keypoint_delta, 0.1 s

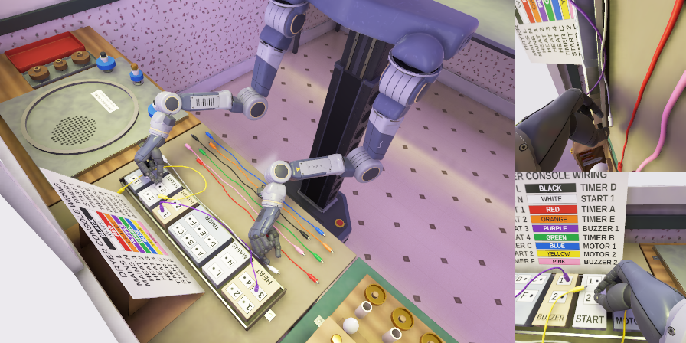R -254 845 630, 31 81 -50, -88 4 -48, 0, tips 13 41 124, 17 51 125, 7 45 63, -10 43 56, -22 41 51. L 99 888 408, 44 57 -69, 83 3 55, 11, tips 15 -29 125, 15 -65 126, 7 -44 75, -10 -40 66, -21 -39 59. Base. Camera 920, 5 78 63, 100 -7 0

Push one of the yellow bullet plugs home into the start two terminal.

R500504500t503512495i501489495m500500500r500500500l501500501 L500500500504501502496500497t500500500i500500500m500500500r500500500l501500500 B500500500
